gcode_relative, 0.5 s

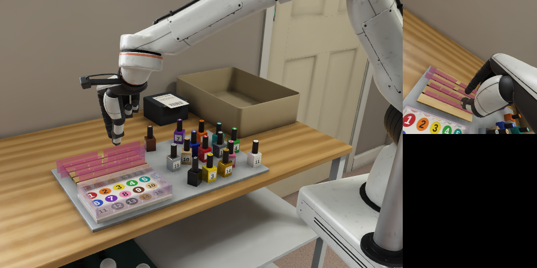R 476 548 132, 9 0 -100, 99 11 9, 2, tips 22 47 176, 23 80 177, 9 62 105, -14 57 94, -30 55 85. Camera -487 717 593, 83 -35 -43, -37 -93 4

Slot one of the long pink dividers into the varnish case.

G91 G1 X-0.3 Y4.0 Z-26.1 A-0.1 B0.1 C0.4 S0.3
M100 (thumb) -1.1 -1.7 2.4
M100 (index) -1.5 8.6 2.7
M100 (middle) 0.1 0.5 1.9
M100 (ring) 0.1 -0.6 2.2
M100 (little) -0.4 -0.4 1.6
